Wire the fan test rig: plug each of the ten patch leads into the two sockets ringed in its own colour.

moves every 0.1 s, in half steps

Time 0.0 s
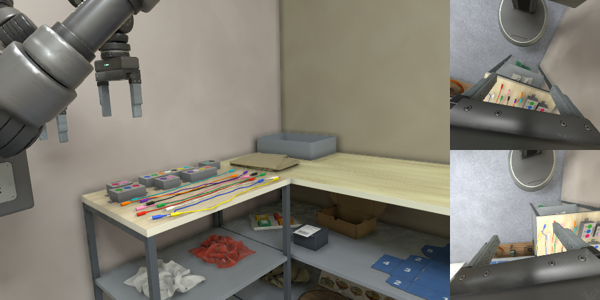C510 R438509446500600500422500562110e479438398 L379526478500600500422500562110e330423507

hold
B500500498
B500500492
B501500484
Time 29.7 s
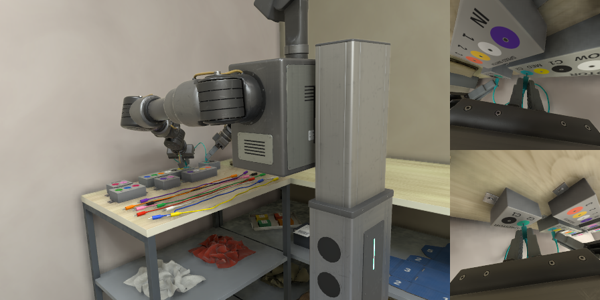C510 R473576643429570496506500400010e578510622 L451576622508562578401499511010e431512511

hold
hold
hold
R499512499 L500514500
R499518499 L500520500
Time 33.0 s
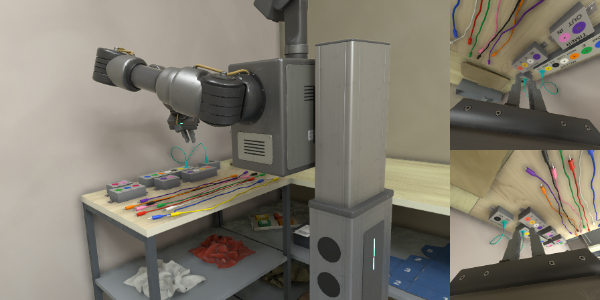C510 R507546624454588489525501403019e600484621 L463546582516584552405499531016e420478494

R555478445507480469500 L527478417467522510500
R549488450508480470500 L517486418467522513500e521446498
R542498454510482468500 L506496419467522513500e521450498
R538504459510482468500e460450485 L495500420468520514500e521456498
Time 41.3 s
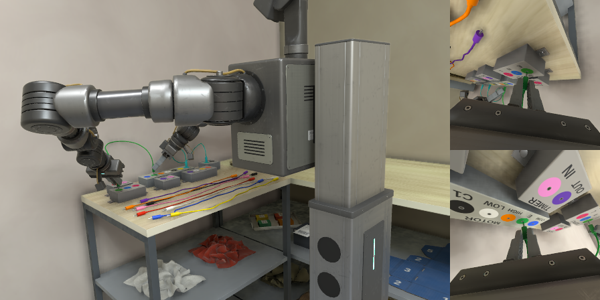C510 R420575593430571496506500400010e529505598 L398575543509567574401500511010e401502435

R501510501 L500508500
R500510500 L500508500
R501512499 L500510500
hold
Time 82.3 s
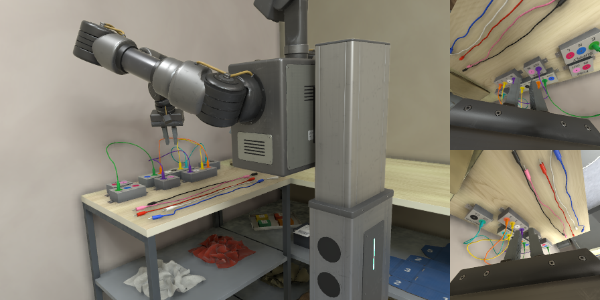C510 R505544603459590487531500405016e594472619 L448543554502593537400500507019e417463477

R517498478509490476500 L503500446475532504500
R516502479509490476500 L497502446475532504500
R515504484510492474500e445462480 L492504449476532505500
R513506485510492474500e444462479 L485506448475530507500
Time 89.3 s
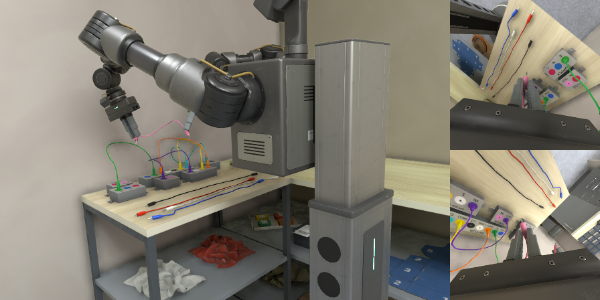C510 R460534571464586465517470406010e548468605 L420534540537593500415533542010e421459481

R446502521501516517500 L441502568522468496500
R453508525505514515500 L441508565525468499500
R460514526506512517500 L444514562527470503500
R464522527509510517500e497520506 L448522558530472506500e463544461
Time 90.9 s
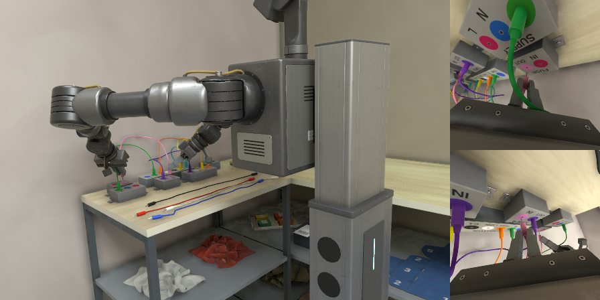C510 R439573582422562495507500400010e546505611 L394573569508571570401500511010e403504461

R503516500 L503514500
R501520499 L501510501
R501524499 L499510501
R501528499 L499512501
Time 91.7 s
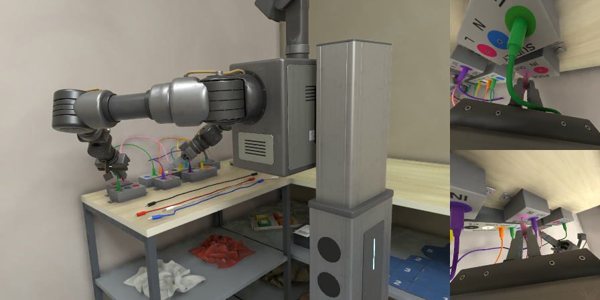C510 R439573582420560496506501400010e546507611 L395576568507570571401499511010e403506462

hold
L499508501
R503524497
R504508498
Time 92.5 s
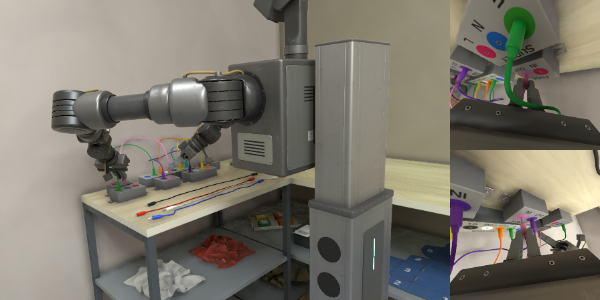C510 R439573582422563495507500400010e546505611 L395577568508571570401500511010e403506462

R501504499
R500508500
R499510501
R500512500
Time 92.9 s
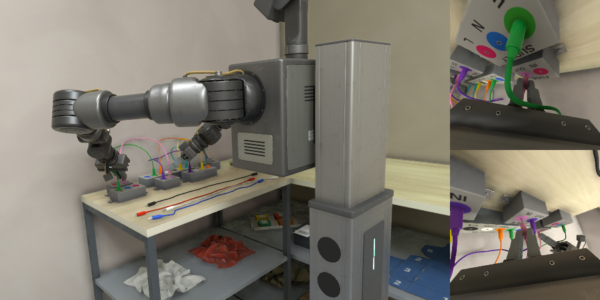C510 R439574582422563495507500400010e546506611 L395577568508571570401500511010e403506462

R500512500
R500508500
hold
hold
R500504500
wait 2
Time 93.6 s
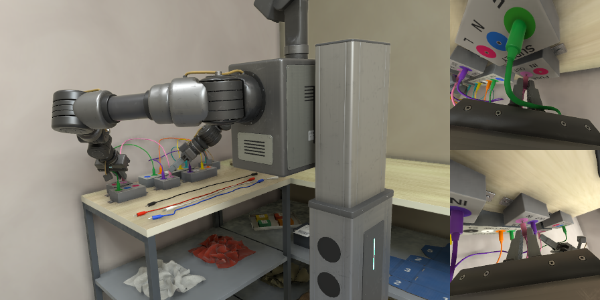C510 R439575582422562495506500400010e546507611 L395577568508571570401500511010e403506462

R500510503e497498497 L499510501
R500518503 L499518501
R500524503 L499526501
R500532503 L499532501
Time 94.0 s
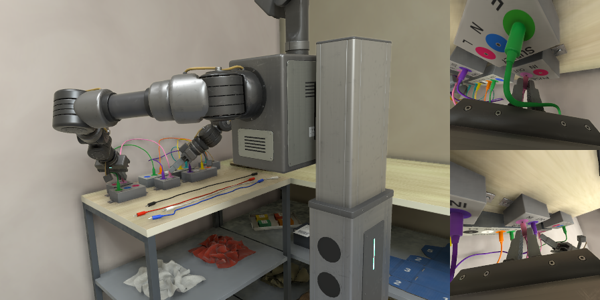C510 R439576582422562495506500400010e546507610 L395577568507570571401499511010e403506462

R500536503 L499538501
R499538501 L499540501
R500536500
hold
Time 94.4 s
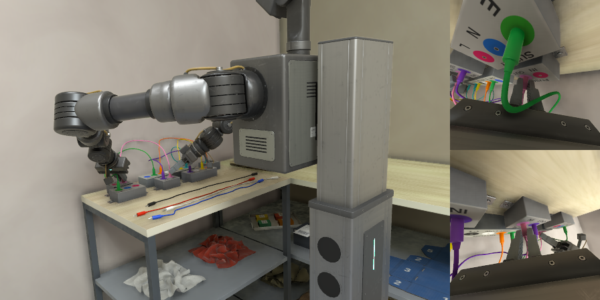C510 R439577582420560496506501400011e546510610 L395579569507568573401499510010e403508462

hold
hold
hold
R500516500 L500518500
R500504500 L500504500
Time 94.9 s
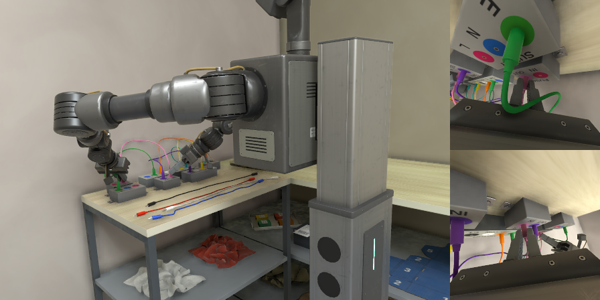C510 R439577582420560496506501400010e546510610 L395579569507569573401499510010e403508462

R500500500 L500498500
R501498499501500496510 L500496500496500499510
R503498500501500499509 L500496500500500500509
L500496500500500500500
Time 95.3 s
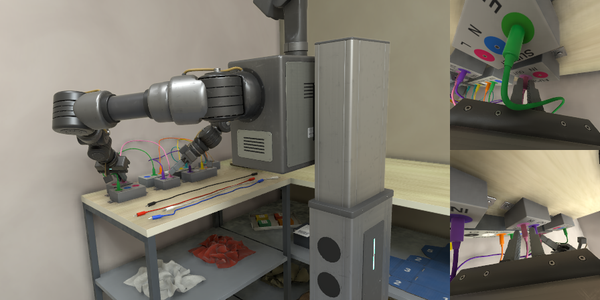C510 R439577582422563495507500400020e546508610 L395579569508571570401500511012e403507462

hold
R503498500 L501498499
R513488501 L499488486
R528474501499500499500 L500472470
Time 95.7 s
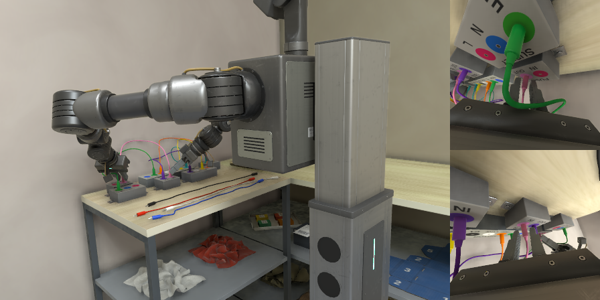C510 R440577582422563495507500400020e547507611 L395578568508571570401500511019e403506461

R547454499500498497500 L505450453497502500500
R561440496501496493500e539440522 L513434441494504500500
R565430491501494490500e536422517 L524426435490506502500
R563428490502492486500e536414511 L534424430487508502500
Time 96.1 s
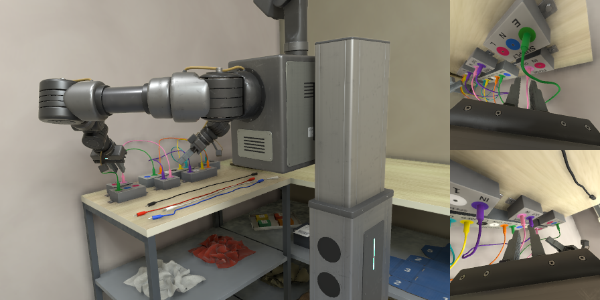C510 R451566581425566493509500400019e554497615 L397566557509573568401500513019e401498450

R560428487502488480500e530408503 L545426430482510502500
R560430484503486476503 L553428430479512502503
R560436482503482473500 L562434432475512504500e509430478
R561442483506482470500 L565442435473514506500e512428490
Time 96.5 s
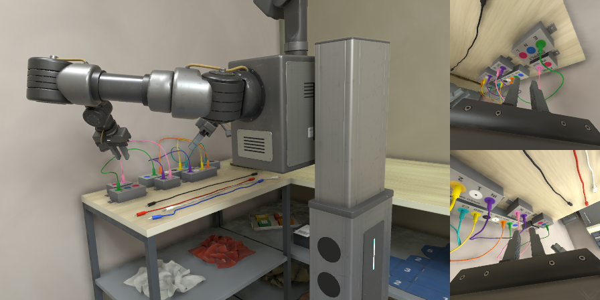C510 R463552579436576489518500402022e559479615 L407551543511581557402500520022e402486442

R560452487507480469500 L566452439469516507500
R560466490508480467500 L564466442469516507500
R561480496510480466500 L560478449468516509500
R562488503510480466500 L553490456468516509500
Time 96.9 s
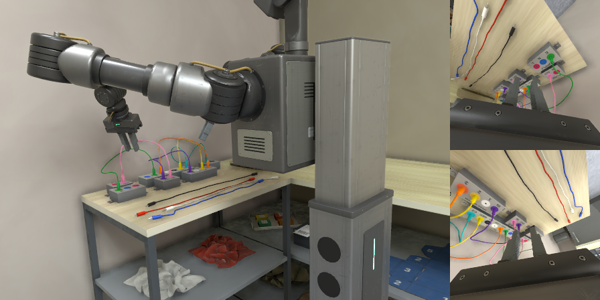C510 R475544577455588486531501405022e561465611 L419544531511591539405499530022e405474443

R566496511511480467500 L548498465468516509500
R568502521513480468500 L543502474469514510500
R572506531515480468500e496460478 L537506483469514513500
R574508538515482468500e498462479 L533508490469516513500e532452578
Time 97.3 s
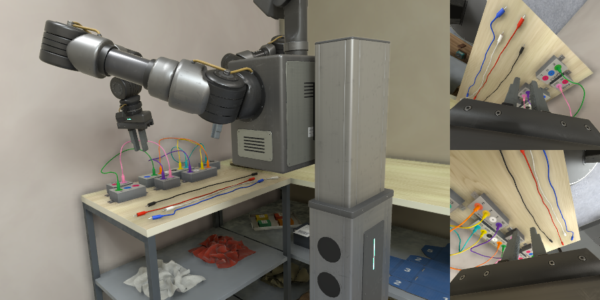C510 R488544580477597489544500410022e561458607 L428544526507598518408499539022e408466454

R579512544515482468500e499470483 L528512499471516514500e539448584
R580518549517482469500e498480487 L524516503471514514500e544456589
R579522553518482471500e494484486 L522522509471514514500e547466594
R575530554520482469500 L519528512472512515500e553474597
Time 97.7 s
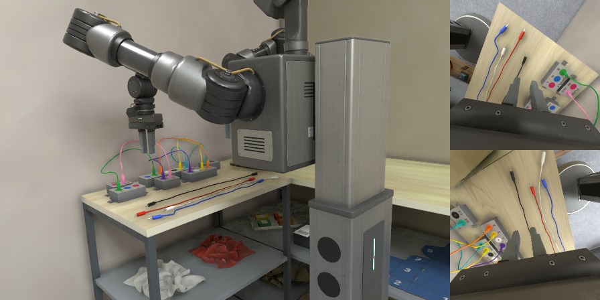C510 R504547590499600499555500416022e561453604 L433547526498600498413500549022e416458472

R569538552521482471500 L516538512472512515500e554490601
R565548548521484471500 L512548511473512518500e552510604
R553564540523486472500 L509566511473510518500e549534607
R541578532524488471500 L508580510473510518500
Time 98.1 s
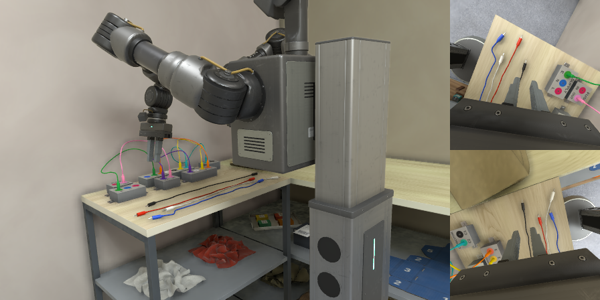C510 R517556599518597515564500423022e554455602 L435556528486597479417500556022e427459493

R528594523524492473500 L505594507474508517500
R518600513522494476500 L503600506477506517500
R509592505516496482500 L501592501482502514500
R503574500511498488500 L503574500488502510500
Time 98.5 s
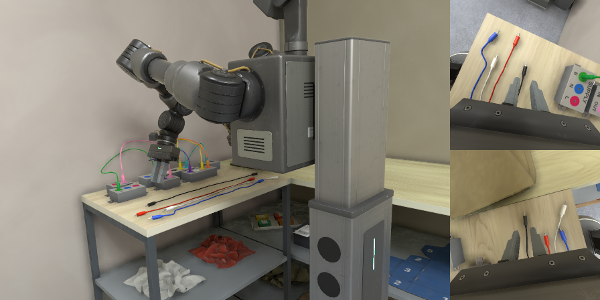C510 R521575603532590529568499426022e538469599 L436575529474590464419500559022e436474511

R500542500507500495500 L500542500
hold
hold
R501498499 L501498499
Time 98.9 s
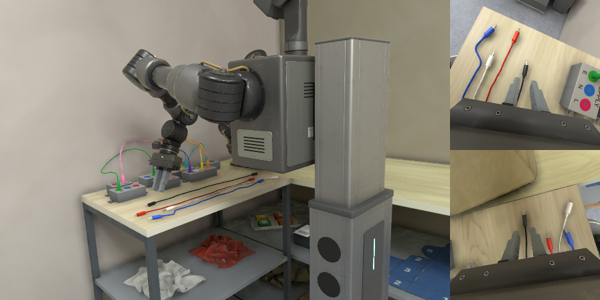C510 R521581603534588532568500426022e534475598 L436581530472588462419500559022e437479514

hold
R506502505504500496500 L497502494496498502500e513496509
R513504512512500487500 L491506483488492508500e531496523
R522512520519500479500 L483514474479488514500e540514533
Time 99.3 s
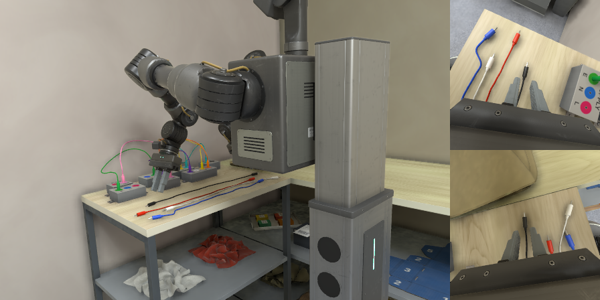C510 R523581604538586535568500426022e532476597 L435581528471586459418500558022e440479516

R525522523523498475500 L480524471477486517500e539540538
R522530520523498475500 L483530474478488515500
R513532512519500479500 L491532483482492511500
R506530505512500487500 L495528490489496506500
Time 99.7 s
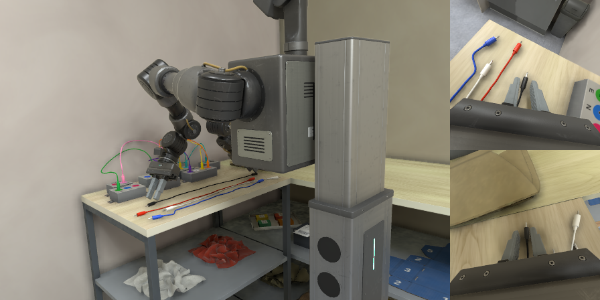C510 R527586608550573546568500427022e522486590 L432587523467576444414500551022e447487523

R504524501e481528483 L498522496494498503500
R503516500 L500514500
hold
L500502500
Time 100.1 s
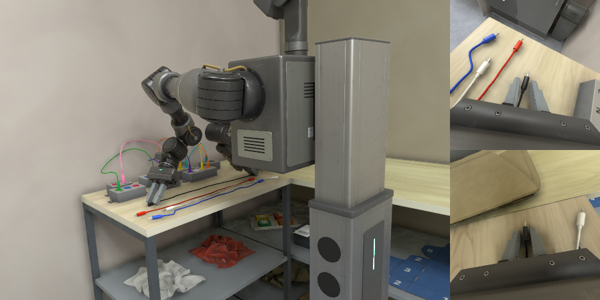C510 R527590608552570548568500427023e520490588 L432590523467574442413500550022e448492524

hold
R499502499500500500478 L500502500500500500478
hold
hold
R500502500499500501500
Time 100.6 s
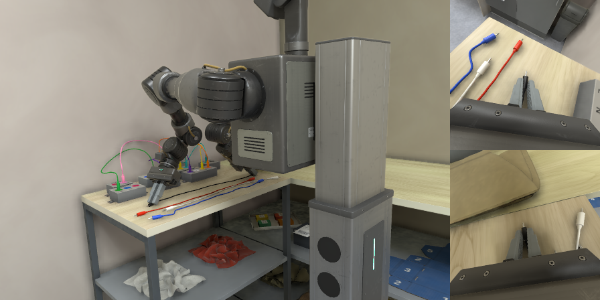C510 R527590608552570549568500427010e520490587 L432590523467574442413500550010e448492524

hold
hold
hold
hold
R496486499495500506500 L502486504506500497500
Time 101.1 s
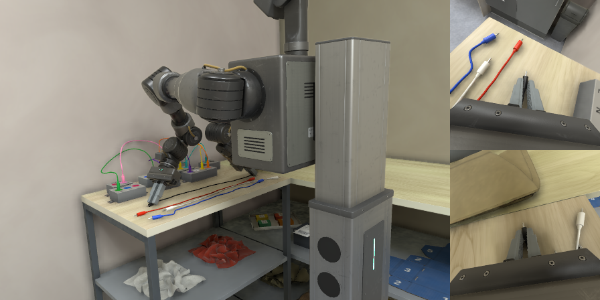C510 R527590608552571548568500427010e520490588 L432590523467574442413500550010e448492524

R490468496489500512500 L506468508510500495500
R484442497484502518500 L509442517517500491500
R481428494478502521500 L517428520519498488500
R480416495474504525500 L518416527523496483500
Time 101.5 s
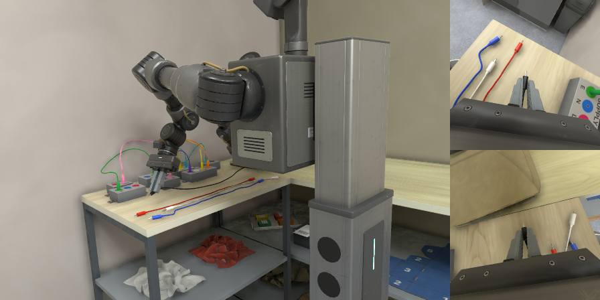C510 R524578607543582539568500426010e528477593 L434578526472583451413500549010e443480519

R480414495471506525500 L523416531525494482500e471410446
R480414498470508527500 L524416538526494480500
R480418498470510524500e592430530 L530418541527492479500
R482422502470512524500e588444526 L535422545527490476500
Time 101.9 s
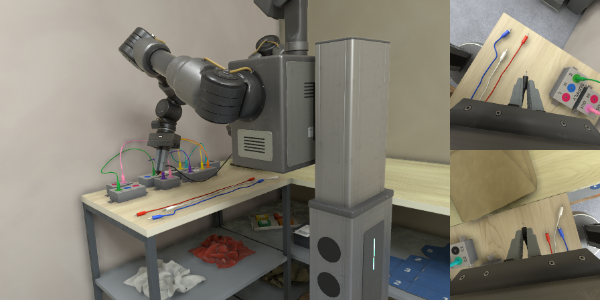C510 R520561607529594519564496423010e546461601 L440561534486593466411503546010e438464508

R482426502471514523500e583456522 L538424551527488476500
R482430505470516521500 L541430553527486476500
R483434506470516518500 L545432560527486476500
R483440506471516514500 L548438563526484475500
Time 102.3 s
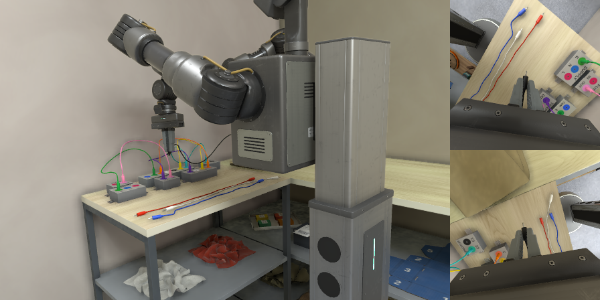C510 R516547608516599497556488418010e562454605 L448547545504599484408510539010e433457499

R483446506472516513500 L551444568524482473500
R482454511473518508500 L552450574523480472500
R478460518473518506500 L551458581521480473500
R470468527475518504500 L544466591521478473500
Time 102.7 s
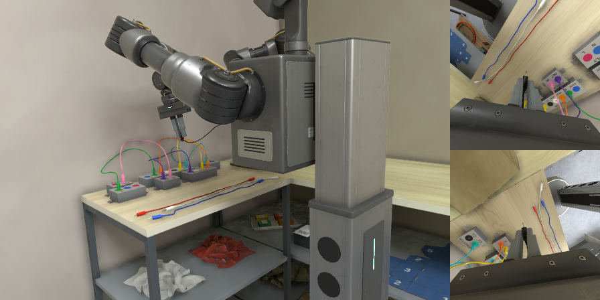C510 R512538610508597477547475415010e566453606 L459538560523597501407522528010e431458498

R462474539475518504500 L532472599522476476500e501524520
R449482553478522510500 L506480603522474482500e502524518
R439486567482526516500 L484486604525474487500
R436492574488530522500 L465492601525474493500
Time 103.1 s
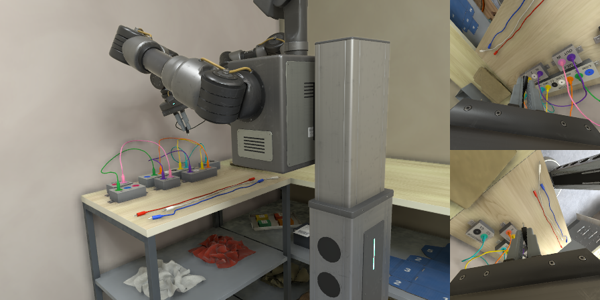C510 R502534621496592462536466413010e557458605 L459534581533592521406530516010e432463502

R437498575493530526500 L455498591525478499500
R438506574499528528500 L449506580526480504500
R442512569503526530500 L447514573526482507500
R446522565506526532500 L448524566526482510500
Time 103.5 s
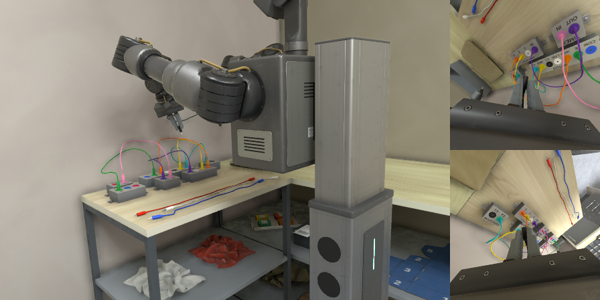C510 R490536635472589464525470408010e553468608 L449535597527588540404526508010e432469505

R450532560507524534500 L449532559529484513500e483536501
R457544553510520533500 L457544550529488516500e476540491
R464552546514518535500 L465556541531490517500e471552490
R469568537519514536500 L472574534532492518500e468564487
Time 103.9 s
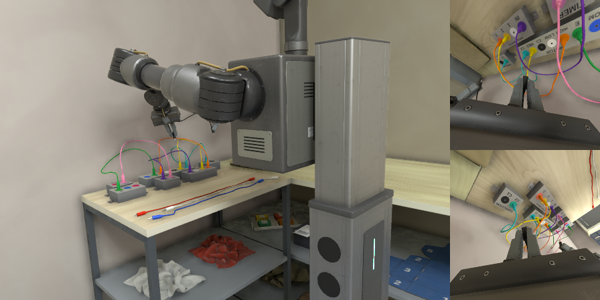C510 R482545645449582475518482403010e563480616 L441544607515580558401515504010e428477505

R476580529519512536500 L477586525531492520500
R484594521519508533500e578588527 L487600518528496520500
R491600513518506527500 L491606510525496517500
R496592504514504518500 L496598504518498513500
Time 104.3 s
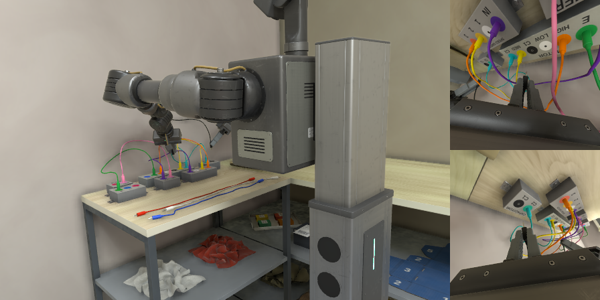C510 R479565649433573487516497401010e577497622 L439563611503569572400503502010e423493503

R497574500506504511500 L499580499510500509500e494560500
R499552499503502506500 L500554497e501536501
R500534500 L500536497501500501500e501522501
R500520500 L501522499e501514501
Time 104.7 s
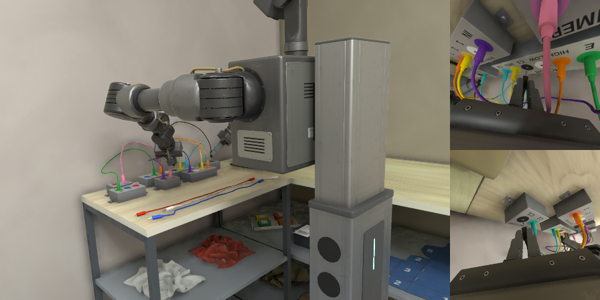C510 R479574649430571489515500401010e579506622 L438574611502567574400500502010e423502503

R500512500 L501514499
R500512497 L501512499
R500508500 L500510500
R501510499 L500510500
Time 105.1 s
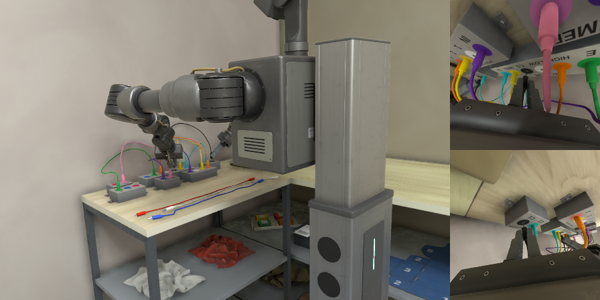C510 R479576649430570489515500401010e579508622 L438575611501567575400500502010e423504503

R500512500 L500514500
R499510501
hold
hold
R500516500 L501510501
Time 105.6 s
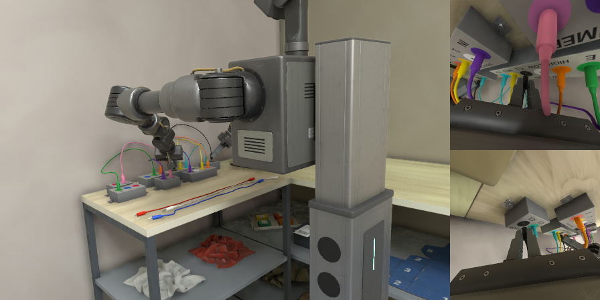C510 R479577649430570489515500401010e579508622 L438577610501567574400500502010e423505503

R500524500 L501518501
R500530500 L501526501
R499532501 L501530501
R499540501 L501536501
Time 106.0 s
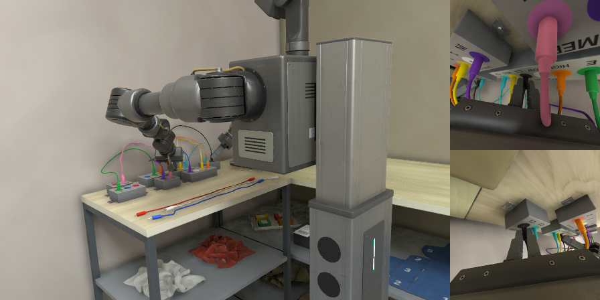C510 R479578649429569490515501401010e579510622 L438578610501566575400499502010e423507503

R499544501 L501536501
R497542500
L499538501
hold
hold
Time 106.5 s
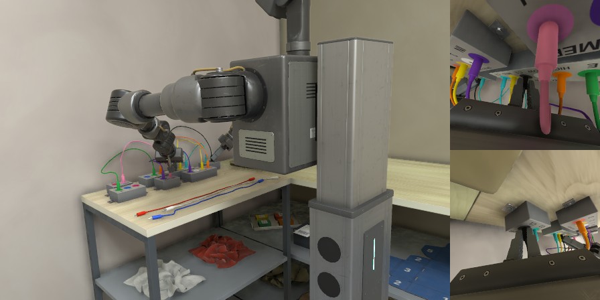C510 R479579649428568490515501401010e579512622 L438578610501564577400499502010e423508503

R500520500 L500520500
R501504499 L500504500e503478506
R503500500 L500498500e503478506
R501498499500500494510 L500498500496500499510
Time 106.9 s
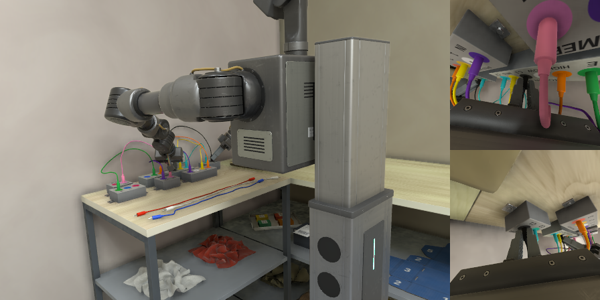C510 R479579649429570489515500401010e579510622 L438578610502566575400500502010e423505503

R501498499500500497509 L501496499499500501509
hold
R501498501 L500498500500500500500
R504498501 L499500499
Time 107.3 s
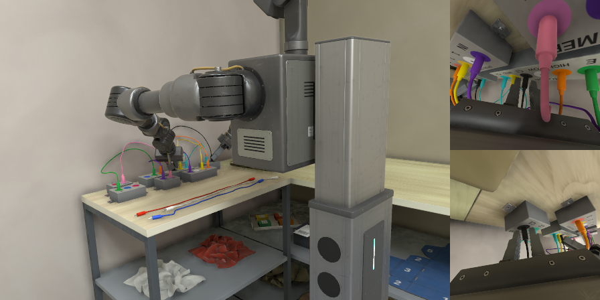C510 R479579649430571489515500401019e579509622 L439578610502567574400500502019e423505503

R513486501 L499488486
R527472500 L501472469
R544450497501498499500 L505452450497502500500
R557436487503496494500 L513440436494506500500
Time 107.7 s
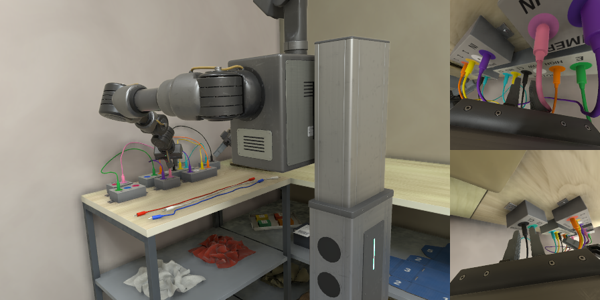C510 R484574649430571489515500401019e585506623 L439573605502567574400500503019e419501499

R564426477502494491500 L518430427490508502500e472426453
R566424466501492487500e558436501 L525426422486510501500e479418454
R564426456502490483500e549430496 L532424421483514501500e487414458
R563426446505488480497 L536426419479516502503e495414463
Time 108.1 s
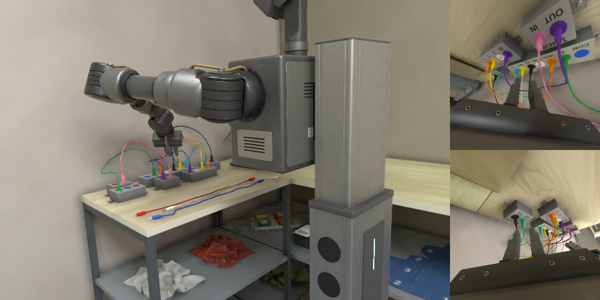C510 R497559643437576487520500402019e597494623 L443559590506573568400500509019e415486489

R562434435506486476500 L540434415473520503500e506414473
R562440429506482473500 L541440413470520503500e512416475
R557452428506482470500 L536452413468522506500
R550464430508482470500 L530466414468522509500
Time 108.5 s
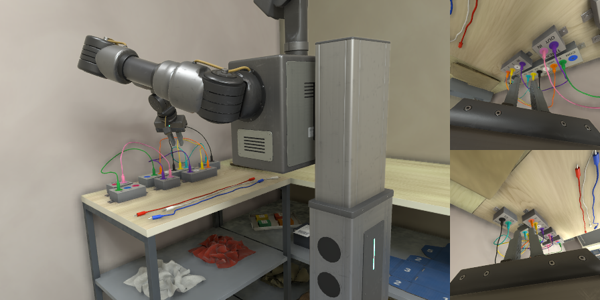C510 R509547630452587485530501405016e602481621 L451547573512584552403500523022e416470484

R542478430510482468500 L521478414468524509500
R535488435511482470500 L514488416468524509500
R525498436511482470500 L500496416468522511500
R518504438511482470500e446458488 L492502417468522511500e518460492
